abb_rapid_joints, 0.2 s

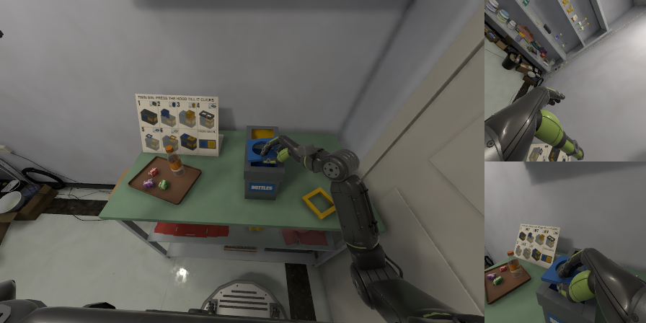R joints 22 18 -14 120 44 -69 35, 492 -52 249, 12 69 -72, 96 12 27, 7, tips 15 35 124, 23 55 123, 7 60 125, -10 43 56, -22 42 51. L joints 44 68 7 131 20 -108 141, 416 500 571, 98 17 -3, 17 -96 23, 96, tips 15 12 123, 21 -106 124, 4 -106 125, -13 -107 122, -28 -104 102. Torso joints 454. Base. Head 3 47. Camera 102 6 643, 68 3 -73, 5 -100 0
T_ROB_R: MoveAbsJ [22.4,17.7,-14.1,119.7,43.7,-69.3,34.6], vmax, fine, tool0;
T_ROB_R: g_MoveTo 7.5;
T_ROB_R: Set_thumb [15.4,35.0,123.7];
T_ROB_R: Set_index [23.0,55.3,123.2];
T_ROB_R: Set_middle [7.0,59.7,125.4];
T_ROB_R: Set_ring [-10.2,42.7,55.6];
T_ROB_R: Set_little [-22.0,42.2,51.0];
T_ROB_L: MoveAbsJ [43.6,68.5,6.5,130.7,20.2,-108.1,141.2], vmax, fine, tool0;
T_ROB_L: g_MoveTo 96.0;
T_ROB_L: Set_thumb [15.0,12.0,123.1];
T_ROB_L: Set_index [21.1,-105.7,124.2];
T_ROB_L: Set_middle [3.9,-106.2,125.3];
T_ROB_L: Set_ring [-12.6,-106.9,121.5];
T_ROB_L: Set_little [-28.2,-104.4,102.2];
Set_torso [454.1];
Set_base [0.0,0.0,0.0];
Set_head [2.9,47.0];

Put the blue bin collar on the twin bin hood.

T_ROB_R: MoveAbsJ [22.7,17.9,-14.1,119.3,44.3,-69.4,34.2], vmax, fine, tool0;
T_ROB_R: g_MoveTo 0.0;
T_ROB_R: Set_thumb [12.4,45.4,120.5];
T_ROB_R: Set_index [22.5,54.7,123.6];
T_ROB_R: Set_middle [5.9,49.3,120.8];
T_ROB_R: Set_ring [-10.4,42.5,55.5];
T_ROB_R: Set_little [-21.6,42.3,51.2];
T_ROB_L: MoveAbsJ [43.5,68.5,6.6,130.7,20.2,-108.0,141.1], vmax, fine, tool0;
